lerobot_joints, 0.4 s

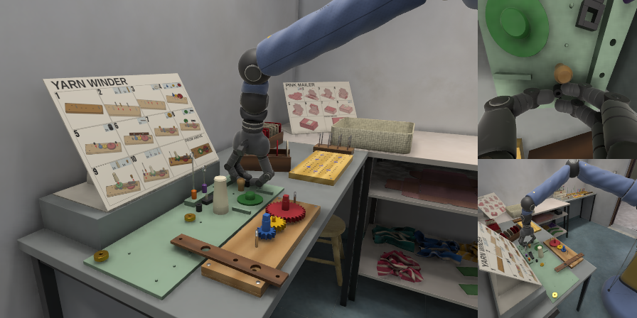R joints -31 114 3 87 -55 13 107, 653 -865 16, 11 -13 -99, 99 -8 12, 4, tips 0 -16 159, 15 15 160, -15 6 157. Torso joints 567. Base. Camera 320 -13 373, 38 -88 -29, -92 -39 0
{"j1.pos": -31.5, "j2.pos": 114.1, "j3.pos": 3.2, "j4.pos": 86.9, "j5.pos": -55.4, "j6.pos": 12.9, "j7.pos": 106.8, "grip.pos": 2, "thumb_x.pos": 0.0, "thumb_y.pos": -15.7, "thumb_z.pos": 158.5, "index_x.pos": 15.2, "index_y.pos": 14.7, "index_z.pos": 160.4, "middle_x.pos": -15.2, "middle_y.pos": 6.4, "middle_z.pos": 157.5, "t1.pos": 567.3, "forward.pos": 0.0, "left.pos": 0.0, "turn_left.pos": 0.0}

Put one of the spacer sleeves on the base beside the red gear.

{"j1.pos": -29.6, "j2.pos": 114.2, "j3.pos": 2.6, "j4.pos": 87.4, "j5.pos": -56.5, "j6.pos": 13.1, "j7.pos": 106.6, "grip.pos": 0, "thumb_x.pos": 0.0, "thumb_y.pos": -10.2, "thumb_z.pos": 155.4, "index_x.pos": 15.2, "index_y.pos": 8.2, "index_z.pos": 157.1, "middle_x.pos": -15.2, "middle_y.pos": 6.3, "middle_z.pos": 157.2, "t1.pos": 567.3, "forward.pos": -0.1, "left.pos": 0.1, "turn_left.pos": 0.0}
